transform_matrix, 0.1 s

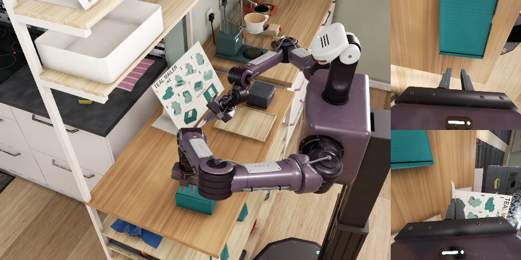R 518 -214 210, 64 -7 -77, 76 -9 64, 0. L 505 135 162, 8 0 -100, -99 7 -8, 23. Base. Camera 176 1000 1374, 22 -68 -70, -96 -27 -5
right matrix: 0.111 0.760 0.640 0.518 0.994 -0.086 -0.070 -0.214 0.002 0.644 -0.765 0.210; gripper: 0.000
left matrix: -0.068 -0.995 0.079 0.505 -0.998 0.068 -0.003 0.135 -0.002 -0.079 -0.997 0.162; gripper: 0.023
base: 0.000 0.000 0.000

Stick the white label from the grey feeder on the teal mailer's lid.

right matrix: 0.102 0.762 0.640 0.516 0.995 -0.080 -0.064 -0.159 0.002 0.643 -0.766 0.208
left matrix: -0.068 -0.996 0.065 0.514 -0.998 0.068 -0.001 0.126 -0.003 -0.065 -0.998 0.161; gripper: 0.018
